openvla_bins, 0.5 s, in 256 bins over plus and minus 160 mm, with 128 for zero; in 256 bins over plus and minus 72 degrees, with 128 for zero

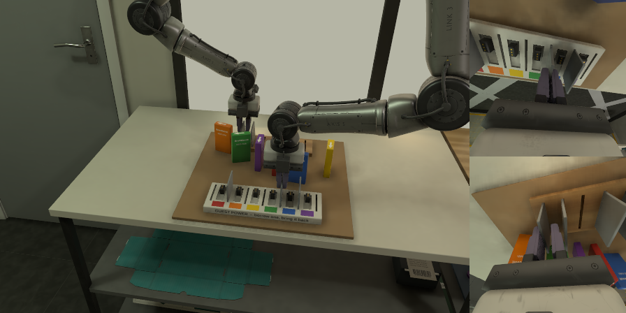R 30 -98 1289, 1 84 54, 98 9 -15, 15. L 122 61 1009, 1 84 54, 99 8 -15, 3. Base. Camera 692, -1 -84 -54

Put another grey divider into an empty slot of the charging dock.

128 128 128 128 128 128 1 128 130 130 128 128 128 0 128 128 128
